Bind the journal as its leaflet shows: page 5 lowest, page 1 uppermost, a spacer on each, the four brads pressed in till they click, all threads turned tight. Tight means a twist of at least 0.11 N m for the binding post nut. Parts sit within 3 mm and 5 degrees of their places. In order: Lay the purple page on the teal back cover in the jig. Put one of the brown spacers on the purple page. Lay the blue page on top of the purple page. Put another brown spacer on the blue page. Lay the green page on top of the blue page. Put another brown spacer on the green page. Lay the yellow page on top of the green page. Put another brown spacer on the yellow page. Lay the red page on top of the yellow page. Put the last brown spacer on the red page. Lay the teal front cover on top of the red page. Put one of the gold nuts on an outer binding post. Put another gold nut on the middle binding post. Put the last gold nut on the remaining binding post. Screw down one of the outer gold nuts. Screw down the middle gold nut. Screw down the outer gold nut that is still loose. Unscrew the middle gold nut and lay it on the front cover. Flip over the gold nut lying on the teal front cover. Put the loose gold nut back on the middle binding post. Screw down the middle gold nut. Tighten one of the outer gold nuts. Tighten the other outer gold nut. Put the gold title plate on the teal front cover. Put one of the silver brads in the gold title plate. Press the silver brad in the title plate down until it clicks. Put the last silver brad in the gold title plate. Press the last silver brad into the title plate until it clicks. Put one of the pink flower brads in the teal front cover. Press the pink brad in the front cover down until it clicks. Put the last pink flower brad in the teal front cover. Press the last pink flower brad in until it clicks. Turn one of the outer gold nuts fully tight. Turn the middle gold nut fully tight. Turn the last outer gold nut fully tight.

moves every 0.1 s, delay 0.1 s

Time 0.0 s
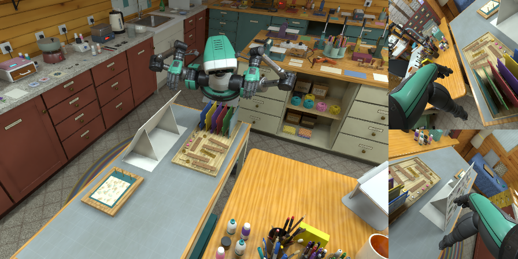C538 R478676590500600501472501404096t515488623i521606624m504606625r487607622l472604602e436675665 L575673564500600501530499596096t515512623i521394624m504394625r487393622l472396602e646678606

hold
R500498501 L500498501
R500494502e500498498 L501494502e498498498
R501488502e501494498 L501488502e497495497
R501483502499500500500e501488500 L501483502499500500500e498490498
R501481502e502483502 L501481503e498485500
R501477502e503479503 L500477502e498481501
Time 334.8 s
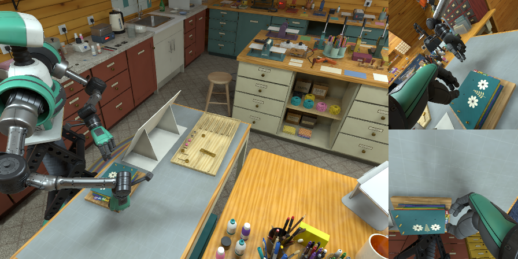C538 R423710415445545570517588456023t515528624i524566625m507566625r490540566l478540560e363641384 L400698456516597480440526576003t515462625i524444625m506444625r490460566l478461560e362672571

hold
hold
hold
R499509504503496494500t500496500i500504500m500504500 L505498523500495502500
R500517505506492488500t500495500i500505500m500505500 L510496545501490504500
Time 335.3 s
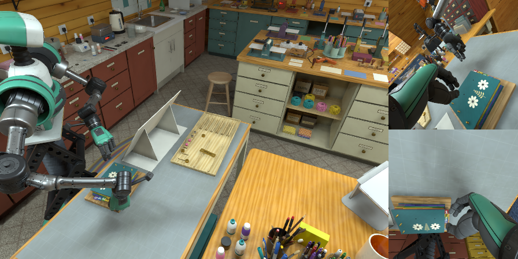C538 R423709415445545570517588457023t515528624i524566625m507566625r490540566l478540560e363641384 L400698456516597480440526576003t515462625i524444625m506444625r490460566l478461560e362672571

R500521507508489484500i500504500 L513496558502487504500
R502518509507489483500 L512497559502487504500
R505516511506489483500 L512498558502488504500e493494525
R508513512505489484500 L512499558501488504500e493492525
R511511514505489483500 L512499558501488503500e492491524
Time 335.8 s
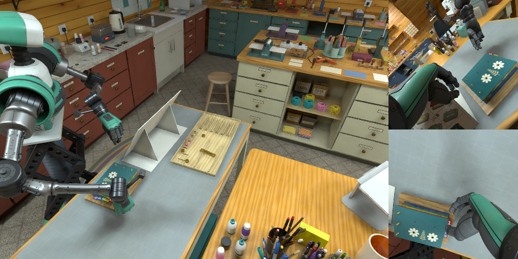C538 R425718418446552566548584474032t515523624i524570625m507570625r490541566l478540560e357648385 L405695483513598486424519562003t515462625i524444625m506444625r490460566l478461560e356671588

R513511517504489483500 L512500558502488503500
R517509520503489483500 L512500558502488503500
R520507522501489483500 L511501558502489503500
R524505525500489483500 L511501558501489502500
R527505529499488483500 L511501558501489502500
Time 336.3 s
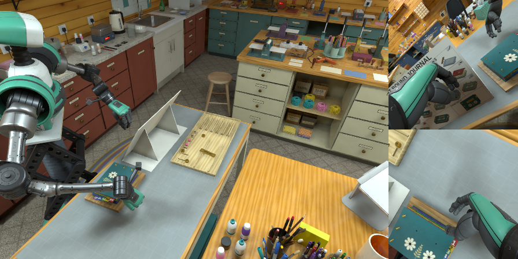C538 R433723427450563559573567491032t515523624i524570625m507570625r490541566l478540560e357653387 L411695511511599491412514546003t515462625i524444625m506444625r490460566l478461560e345666605

R531504532498488483500 L510502558501489502500
R534502534497488483500 L510502558501489502500e488487516
R536501537496488484500 L510502558501489502500e488486515
R538501539495487485500 L511501559501489501500e489486513
R540501542494487485500 L510502558501490501500
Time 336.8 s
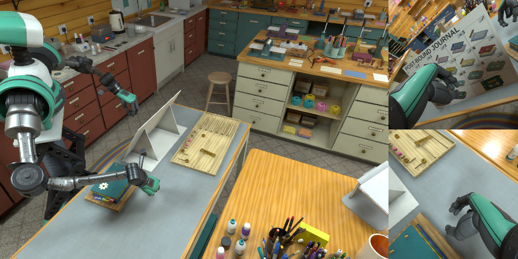C538 R449724442458578546590544507033t515523624i524570625m507570625r490541566l478540560e367658392 L415695540510599494405511528003t515462625i524444625m506444625r490460566l478461560e332659617

R540501543493487485500 L509503558501490501500
R540500545493487486500 L509503558501490501500
R539501544492486487500 L509503558501491501500
R538502544492486487500 L509503558501491501500
R536502544492486487500 L509504558501491501500
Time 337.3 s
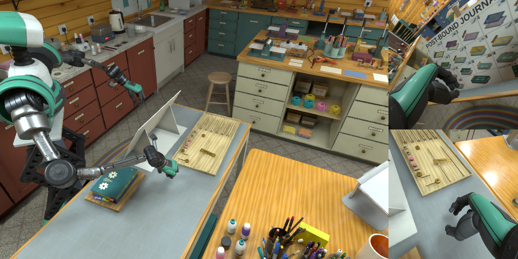C538 R469724463470591527594523526033t515523624i524571625m507570625r490541566l478540560e382668408 L419695568509600497401509512003t515462625i524444625m506444625r490460566l478461560e321652625

R534503543492486487500 L509504558501491500500
R532504542492486487500 L508504558501491500500
R529506540491486488500 L508505558501491500500
R526507539491486488500 L508505554501491501500
R524509538492485488500 L505505535e505497500
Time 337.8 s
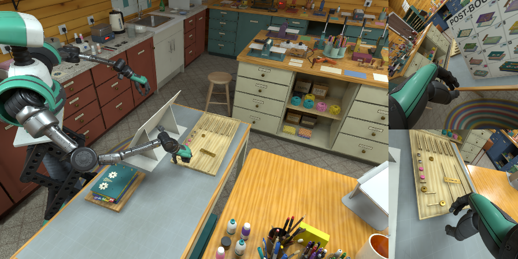C538 R486726483487599509588508547033t515523624i524571625m507570625r490541566l478540560e395670428 L423696596509600500400509496003t515462625i524444625m506444625r490460566l478461560e314647627

R521511535493486488500 L503502515500498500500
R513508523495491492500
L500502501
hold
hold
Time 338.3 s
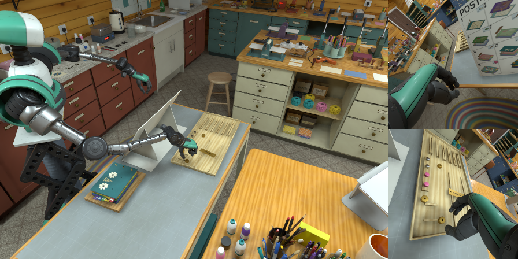C538 R493728494500600499580501560033t515523624i524571625m507570625r490541566l478540560e401669441 L424697602509600501401509492003t515462625i524444625m506444625r490460566l478461560e313645628

hold
hold
hold
R500504502 L501503501
hold
hold
